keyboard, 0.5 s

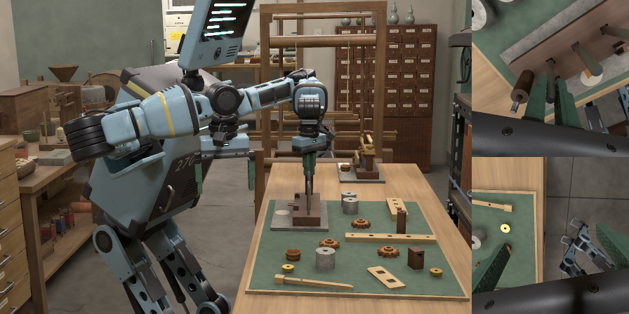R -35 407 1370, 0 100 0, -99 1 -13, 110. L 225 523 1909, 0 100 0, -79 0 -61, 11. Base. Camera 671, -1 24 97, 100 3 0

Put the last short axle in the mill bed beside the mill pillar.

L> f20 q1 x11
